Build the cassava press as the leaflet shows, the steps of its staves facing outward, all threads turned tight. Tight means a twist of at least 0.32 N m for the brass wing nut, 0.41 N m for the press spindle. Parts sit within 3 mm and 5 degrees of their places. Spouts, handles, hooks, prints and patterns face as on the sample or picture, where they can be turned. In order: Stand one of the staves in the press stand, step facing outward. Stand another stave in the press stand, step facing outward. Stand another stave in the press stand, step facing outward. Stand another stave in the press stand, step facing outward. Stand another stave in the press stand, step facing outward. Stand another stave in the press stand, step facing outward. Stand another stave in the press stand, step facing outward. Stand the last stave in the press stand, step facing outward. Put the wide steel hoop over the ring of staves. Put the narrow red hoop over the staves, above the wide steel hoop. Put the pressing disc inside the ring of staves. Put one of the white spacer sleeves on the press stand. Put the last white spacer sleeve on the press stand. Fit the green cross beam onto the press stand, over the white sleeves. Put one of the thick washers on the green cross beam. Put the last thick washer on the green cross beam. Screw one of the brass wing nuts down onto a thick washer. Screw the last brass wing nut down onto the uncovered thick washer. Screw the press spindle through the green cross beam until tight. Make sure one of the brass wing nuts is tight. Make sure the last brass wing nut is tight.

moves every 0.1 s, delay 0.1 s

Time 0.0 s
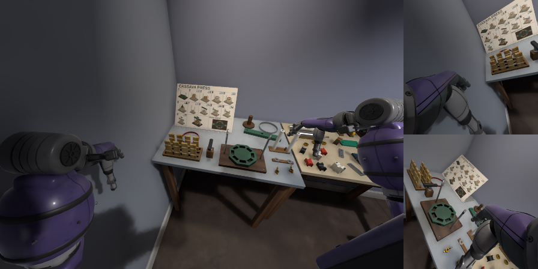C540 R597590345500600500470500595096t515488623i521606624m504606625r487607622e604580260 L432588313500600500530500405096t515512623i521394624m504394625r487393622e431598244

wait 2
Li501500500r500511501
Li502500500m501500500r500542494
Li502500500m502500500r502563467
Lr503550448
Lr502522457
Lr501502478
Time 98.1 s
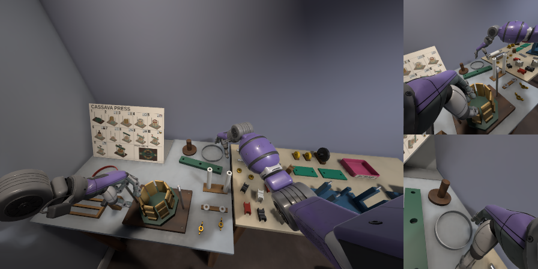C540 R522636380500600499461501592096t515488623i521606624m504606625r487607622e556590290 L441602297524596489457501410018t515470625i524437626m506437625r490460566e377530223

R480512508 L465492501512524518500
R492506504 L473496500509516511500
L482498501505508506500
R500501500 L491500500501503502500
hold
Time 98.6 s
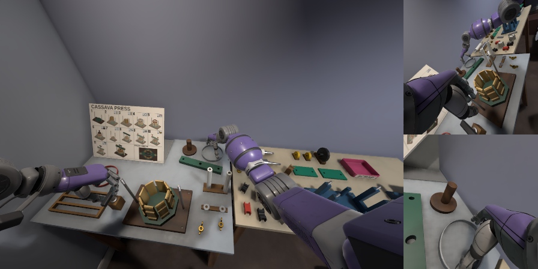C540 R514640384500600500460500592096t515488623i521606624m504606625r487607622e551588293 L427599298501600500433501426017t515469625i524437626m506437625r490460566e377530218

hold
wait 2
Rt500497499i500504498m500502499
Rt499489495i500513494m500508496r500505498
Rt499482489i500519488m500513491r500509494
Rt502480486i500519487m500515489r500518488
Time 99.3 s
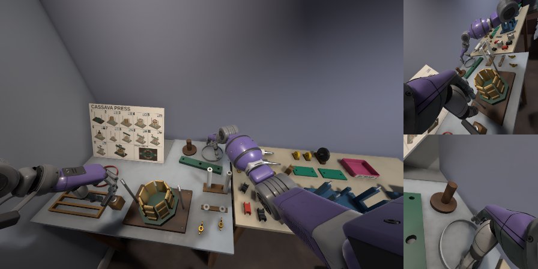C540 R514640384500600500460500592096t514481620i521613621m504611623r487609620e551589293 L426599298500600500432500427017t515469625i524437626m506437625r490460566e377530218

Rt502486488i500513488m500515488r500518486
Rm500512491r500513490
Rt498498497m500507495r500507494
Rt499500499
Rt499503502i500496503m500497503r500497503
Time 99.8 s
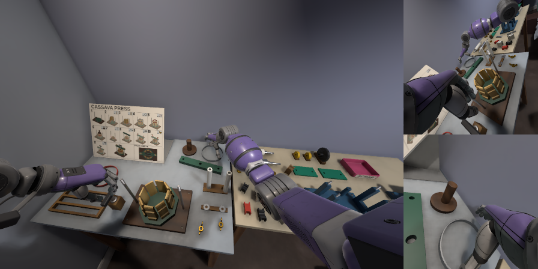C540 R514640384500600500460500592096t516464607i521629608m504630609r487629606e551589293 L426599298500600500432500427017t515469625i524437626m506437625r490460566e377530218

R500504500t500504505i500494505m500495505r500495504
R501509500m500494504r500495504
R500513499t500503503i500496503m500495503r500496503
R500514499t500503502i500499500m500499500
R500513500t500506502i500496502m500498501
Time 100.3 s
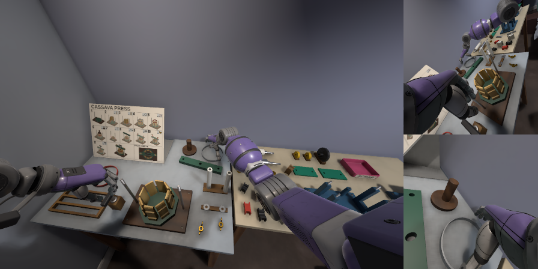C540 R514644384500600500460500592096t515469611i521623613m504624614r487624610e550589292 L426599298500600500432500427017t515469625i524437626m506437625r490460566e377530218

R500509501t500499500i500500501m500499501
R500505500t500503502i500499501m500499501
Rt500512507i500494503m500496502
Rt500501500i500499500m500501500
Rt500503501i500496502m500498501r500498502
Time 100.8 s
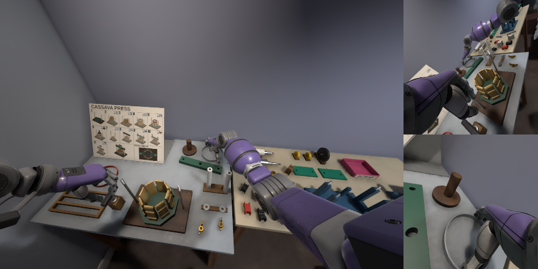C540 R514648384500600500460500592096t515475615i521620614m504622615r487623611e549589293 L426599298500600500432500427017t515469625i524437626m506437625r490460566e377530218

Rt500493496i500504498m500499502
Rm500492506r500493505
Rt501500500i500502499m500501500r500495503
Rt500507503i500498501m500501498r500497502
Rt500511505i500495503m500501498
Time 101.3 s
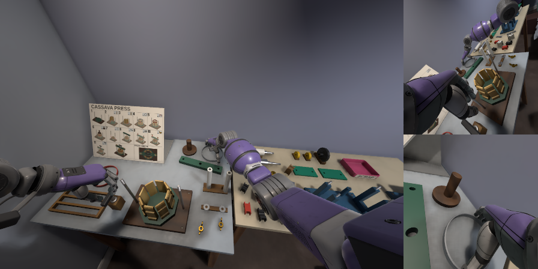C540 R514648384500600500460500592096t515473614i521622613m504619618r488617615e549589293 L426599298500600500432500427017t515469625i524437626m506437625r490460566e377530218

Rt500509504i500495503r500499501
Rt500507503i500496502m500498501
hold
Ri500496502m500498501r500499501
Ri500495502r500499501
R500500500t500505502m500497501
hold
Ri499495503r500499500
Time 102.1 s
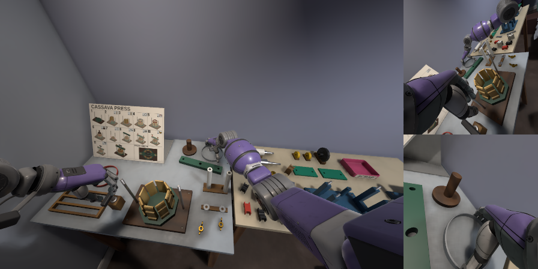C540 R514648384500600500460500592096t515480618i521618615m504618617r488615617e549589293 L426599298500600500432500427017t515469625i524437626m506437625r490460566e377530218

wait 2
Rt500506503m500497502r500499501
hold
R500499500
R500493500t500508503i500495503
R498485498
R488476491
R477471482t500508503i500494502m500497501r500499501
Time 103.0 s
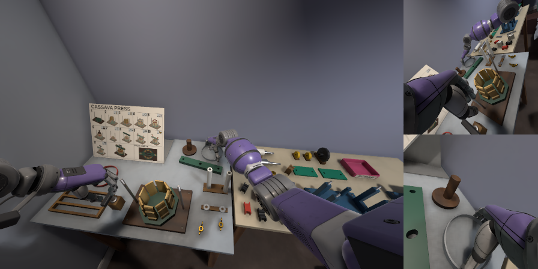C540 R514645383500600500460500592096t515480618i521618617m504618618r488614618e550589292 L426599298500600500432500427017t515469625i524437626m506437625r490460566e377530218

R463470472
R455472465e491511486
R450474460e491509488
R452475458e494504494
R453475456e498500500
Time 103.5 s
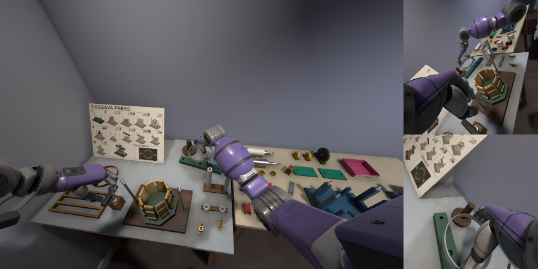C540 R492629366500600501461500592096t515480618i521618617m504617618r488613619e547595285 L426599298500600500432500427017t515469625i524437626m506437625r490460566e377530218

R457475455e498497504
R460476452e494498503
R462475448e492497504
R466475446e492493509
R469475444e491489513
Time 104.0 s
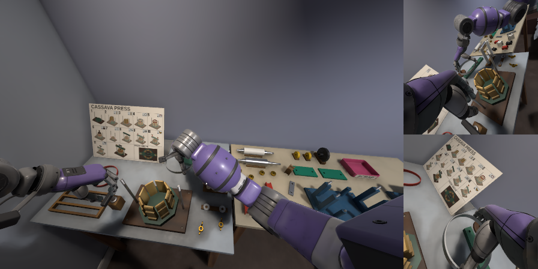C540 R471615340500600501461499592096t515480618i521618617m504617618r488613619e544593287 L426599298500600500432500427017t515469625i524437626m506437625r490460566e377530218

R471480443e484494507
R474486445e476502495
R478498454e478506488
R483509466e486507487
R491516480
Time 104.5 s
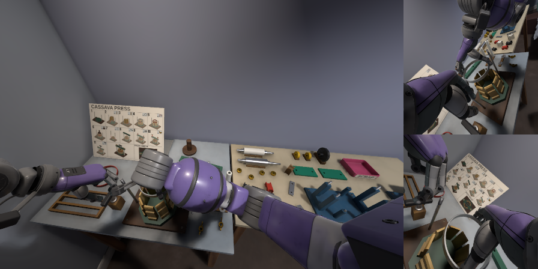C540 R457609312500600501461499592096t515480618i521618617m504617618r488613619e535594285 L426599298500600500432500427017t515469625i524437626m506437625r490460566e377530218

R497516493
R499510499
hold
hold
hold
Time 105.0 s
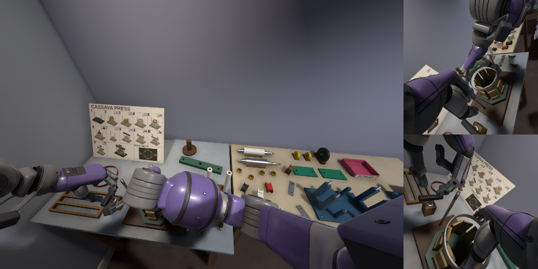C540 R456614308500600500460500592096t515480618i521618617m504617618r488613619e535596282 L426599298500600500432500427017t515469625i524437626m506437625r490460566e377530218

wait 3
R501500499500500501500
R502501499501500502500
R502503499501500502500
R501506500
R499509500
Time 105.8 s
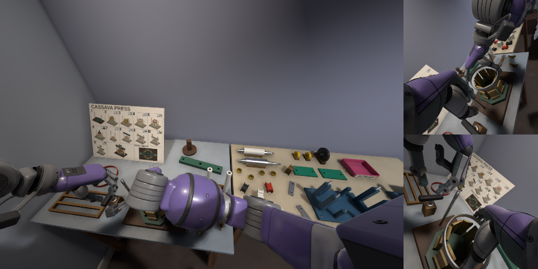C540 R456615308498600501460498592096t515480618i521618617m504617618r488613619e537597281 L426599298500600500432500427017t515469625i524437626m506437625r490460566e376530218

R499513500
R500514500
R501514500
R500512500t499509503i499494503m501497501r500499500
R500509500
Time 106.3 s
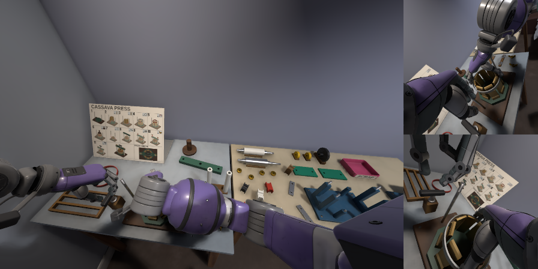C540 R456622308498600501460498592096t515480618i521618617m504617618r488613619e539598280 L426599298500600500432500427017t515469625i524437626m506437625r490460566e377530218

R500505500
hold
hold
hold
Rt501510503i499495502m501498500
hold
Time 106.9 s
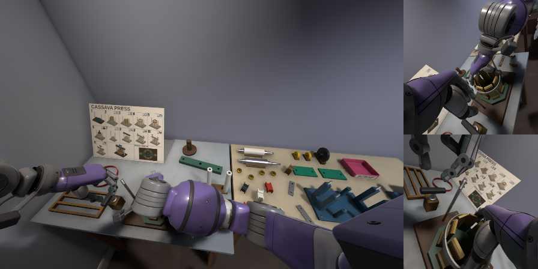C540 R456624308498600500460499592096t514479618i521617617m504617619r488613618e539598279 L426599298500600500432500427017t515469625i524437626m506437625r490460566e377530218

hold
R501498500m500498501r500497501
R501494500
R500490500
R499487500
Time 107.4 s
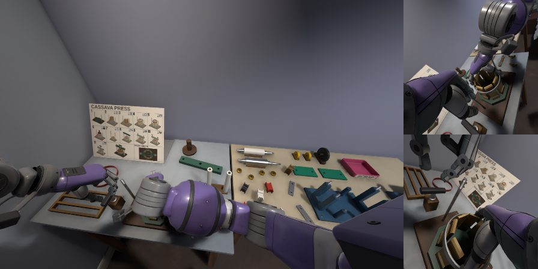C540 R456623308498600500460499592096t516480618i521618617m504618618r488613618e539598279 L426599298500600500432500427017t515469625i524437626m506437625r490460566e377530218

R500486500e497496506
R500485500e497495507
R500487500
R500490500
hold
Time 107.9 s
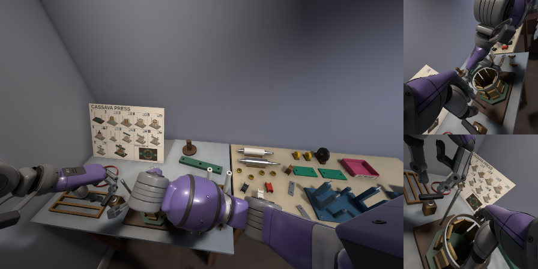C540 R456616308498600501460498592096t516480618i521618617m504618619r488612619e537596282 L426599298500600500432500427017t515469625i524437626m506437625r490460566e377530218

R500498500t499508503r500496501
hold
hold
hold
R500501499501500500500
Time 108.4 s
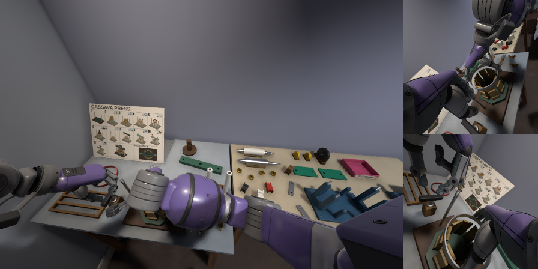C540 R456615308498600501460498592096t515480618i521618617m504617619r487612619e537596282 L426599298500600500432500427017t515469625i524437626m506437625r490460566e377530218

R500502498502500501500
R500503499
R500505500
R500510500t499509503i500496502r501498501
R500513500
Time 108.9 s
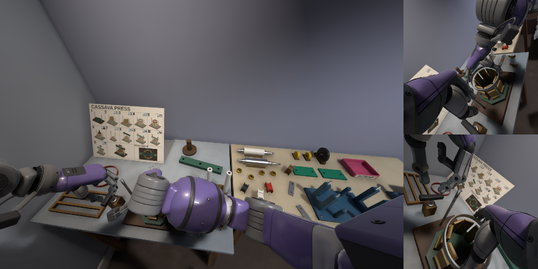C540 R456618308497600503460496592096t515480618i521618617m504617619r487612619e538597281 L426599298500600500432500427017t515469625i524437626m506437625r490460566e377530218

R500515500
R500514500t499508503m500499500r500496502
R501512500
R500509500
Rr500498500
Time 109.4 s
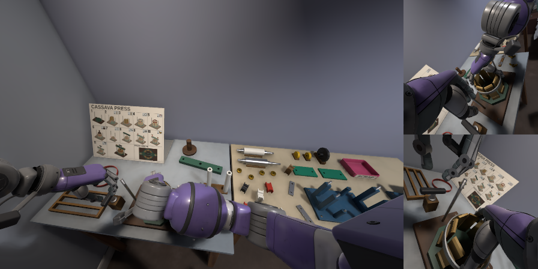C540 R456624308497600503460496592096t515480618i521618617m504618618r487612619e540598279 L426599298500600500432500427017t515469625i524437626m506437625r490460566e377530218

R500501500
hold
Rr501496501
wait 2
R499500502502500500500t500504502i500498501m500499500r500499501
R498499504504500501500t499500500i500501500m500501500r499500500
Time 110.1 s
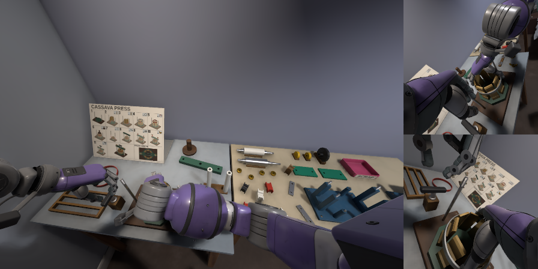C540 R456625308497600504460495592096t515479618i521618617m504618618r488612619e540599278 L426599298500600500432500427017t515469625i524437626m506437625r490460566e377530218

R498497503508500503500t500499499i500501499m500501499r500501499
R500496501512501505500t498500500i500501499m500501499r500501499
R501495499515501507500t498501500i500500499e513503496
R502495497516500507500t500501500
R502497497517500507500t499502500
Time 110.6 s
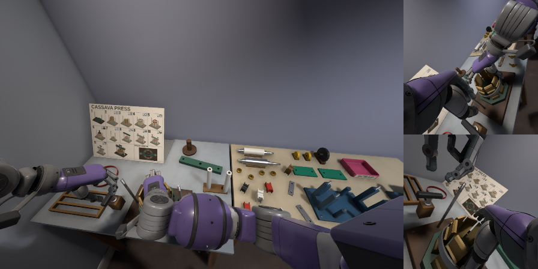C540 R456622309488596525462472588096t514477617i521619616m504619617r487613618e545600277 L426599298500600500432500427017t515469625i524437626m506437625r490460566e376530218

R503499496518501507500t500502501i500500501m500499501
R503500495517501507500t500502501
R502502496516500507500
R502504496514500506500
R502505496512500505500t500503501e507502496
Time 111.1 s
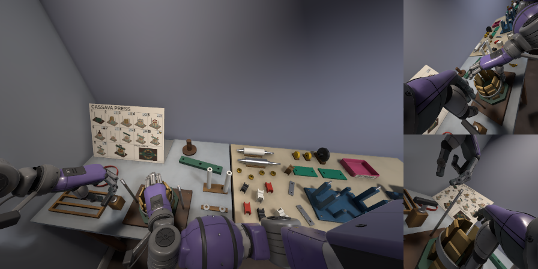C540 R456622307478584549468446578096t515477617i521619617m504618618r487613618e550602272 L426599298500600500432500427017t515469625i524437626m506437625r490460566e376530218

R502505497509500504500
R502505497506500503500t500503501
R502503495t500503501
R503501493
R504499493
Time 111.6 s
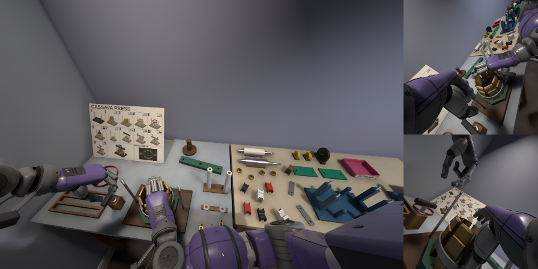C540 R457623305473577558471436571096t514479617i521619617m504618618r487613618e553603269 L426599298500600500432500427017t515469625i524437626m506437625r490460566e377530218

R503497494t500498499r500504498
R502497496t500497499m500501500r500505497
Rt500496499r500505497
Rt500498499i500499500
hold
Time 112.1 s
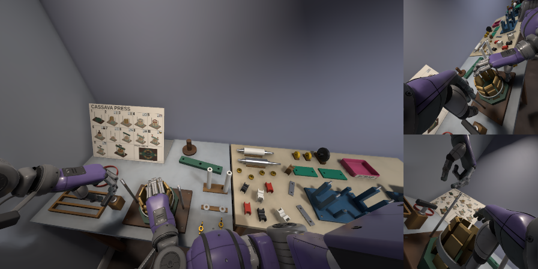C540 R459622302473577558471436571096t515477617i521619617m504619618r487618615e554604268 L426599298500600500432500427017t515469625i524437626m506437625r490460566e377530218

Rt500499499 L499500501t500502500i500498500m500499500
R500494500 L496503504t500507500i500493500m500493500
R500486500 L492507508500498500500t500513500i500488500m500488500
R500473500 L484514516500493500500t500516500i500484500m500484500e501499510
R503464502499500499500e496496509 L476520524500487500500t500518499i500483500m500483500
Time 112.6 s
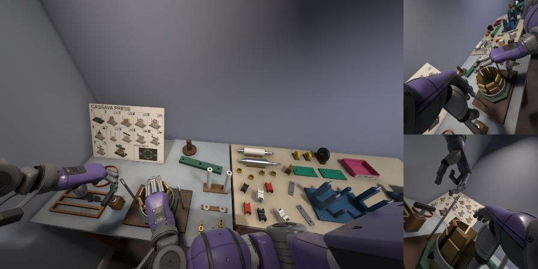C540 R459616302473577558471436571096t515476616i521617617m504619618r487619614e554603269 L422602302500600500435500424041t515481625i524425626m506425626r490460566e377530221

R513463507494501497500e500494512 L468526531500479501500t500518500i500483500m500483500
R524469513487502495500e506493514 L464531535500473501500t500518500i500483500m500483500
R538476520481503492500e513490517 L463532536501470500500t500518499i500485500m500483500
R549480526476504490500e518486521 L461532537501468500500t500514498i500490500m500486500
R554488528475504490500e522484521 L462531537501469501500i500492498
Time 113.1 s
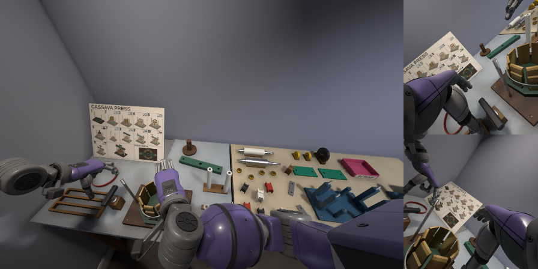C540 R472602309483590541468456584096t515476616i521618617m504619618r487619614e557600275 L405616318501600500473500404092t515507624i524400626m506400626r490460566e379532231

R555493527474504490500e524483520 L462532538501469501500
R551495524477504491500e523483516 L462532537501469500500
R542497521482503494500 L462530536501470501500
R531499515488502496500 L465529533500475501500
R519500509 L471525528500482501500
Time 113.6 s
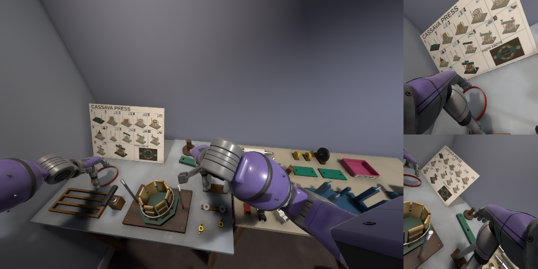C540 R500599321499600501470499596096t515476616i521618617m504619618r487619614e571591284 L383635339501600499531499405096t515512623i524397625m506394626r490460566e390547252

R508500504 L480516519501490501500
L487510512
L493504506
L498502502
hold
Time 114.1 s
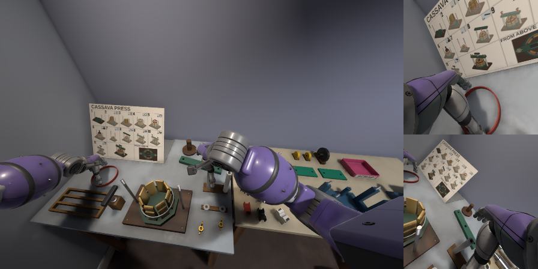C540 R502599322500600500471499596096t515476616i521618617m504619618r487619614e573590284 L377640345500600500539500408096t515512623i524397625m506394626r490460566e396553259

hold
hold
Lt500501500i500496499
Lt500506497i499489495m500495497r500500506
Lt500515492i498484491m499487492r499491529
Lt501519487i498481487m498484489r497453548
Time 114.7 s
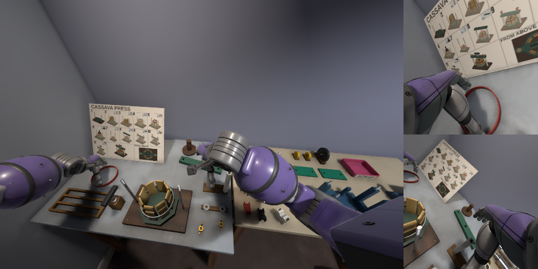C540 R502599322500600500471499596096t515476616i521618617m504619618r487619614e572590284 L377640345500600500539500408096t515517621i523390622m506391624r490460570e396553259

Lt501517487i498484487m498485489r499425536
Lt500510491i499489490m499487490r499426509
Lt497504496
Lt499501498i500498498r500483493
Lr500490495
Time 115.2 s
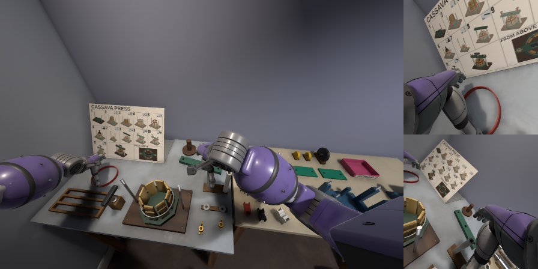C540 R502599322500600500471499596096t515476616i521618617m504619618r487619614e572590284 L377640345500600500539500408096t514536607i521370607m504370609r488377609e396553259

L500503500500499500500t501495505i500506505m500507505r500501503
L499507500t501489509i500511509m500512509
L500511500t501493507i500502501m500501500r500504503
L500514500t500487507i500507503m500503500r499504503
L500515500t500501499i500503503m500504503r499505504
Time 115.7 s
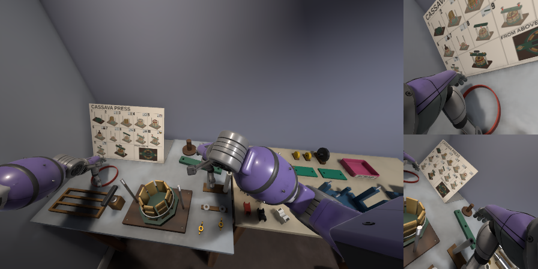C540 R502599322500600500471499596096t515476616i521618617m504619618r487619614e572590284 L377643345500600500540500408096t515527614i521377612m504376613r488376610e399556260

L500511501t500502498i500501502m500503503
L501507500t500503498i500501502m500502503
Li500503502m500502502
Lt500500501i500503502
Lt500499501
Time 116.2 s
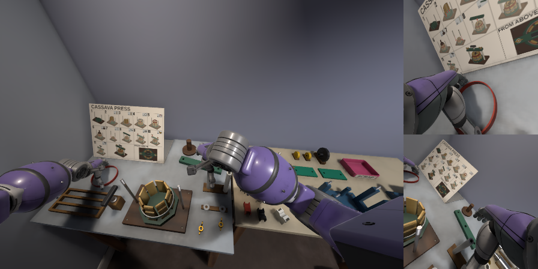C540 R502599322500600500471499596096t515476616i521618617m504619618r487619614e572590284 L377647345500600500540500408096t515526615i521381616m504381617r487381614e401559261

Lt500496502i500504502m500502501
Lt500498501i500501501m500502501r500503502
Lt500494504i500506505m500507505r500508505
Lt500490506i500508506m500509506r500506503
Lt500497501i500502500m499500500r500505503
Lt500494501i500504500m500500499r500503502
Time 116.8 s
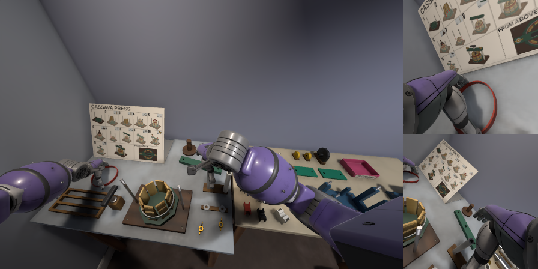C540 R502599322500600500471499596096t515476616i521618617m504619618r487619614e572590284 L377647345500600500540501408096t515520619i521386621m504387622r487387618e401559261

L500501500t500491502i500505501m500501499
hold
Li500507502m500503501r500502501
Lt500494502i500508503m500504501
Li499508503r500502501
hold
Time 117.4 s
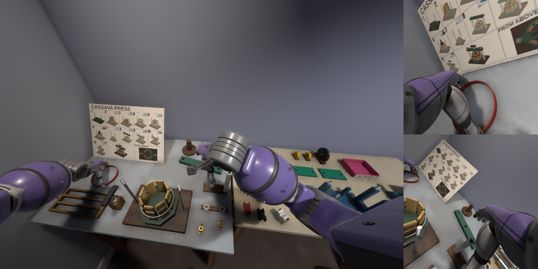C540 R502599322500600500471499596096t515476616i521618617m504619618r487619614e572590284 L377647345500600500540500408096t515516620i521387620m504388621r487392621e401559261

hold
L500493500
L500485500
L500470500
L501457500500502500500e479468489
L503445500500504500500t499495501i500509503m500504501e478462486
